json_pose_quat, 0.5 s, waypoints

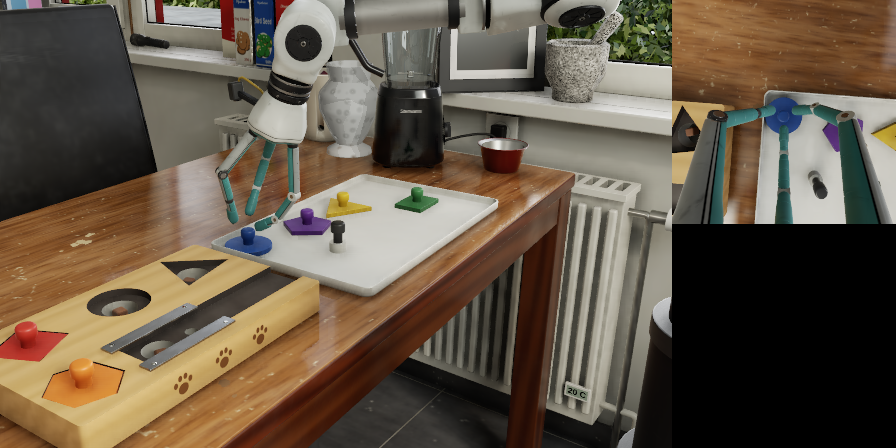R 672 -159 57, 36 5 -93, -36 -91 -19, 30, tips 0 -22 200, 18 10 199, -18 10 199. Base. Camera -46 581 430, 56 -75 -35, -80 -60 0
{"arm": {"position": [0.672, -0.159, 0.057], "rotation": [0.061, -0.962, 0.199, -0.176], "gripper": 0.030, "thumb": [0.000, -0.022, 0.200], "index": [0.018, 0.010, 0.199], "middle": [-0.018, 0.010, 0.199]}, "base": [0.000, 0.000, 0.000]}

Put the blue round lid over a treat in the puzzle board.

{"arm": {"position": [0.673, -0.158, 0.031], "gripper": 0.019, "thumb": [0.000, -0.016, 0.200], "index": [0.014, 0.008, 0.199], "middle": [-0.014, 0.008, 0.199]}}
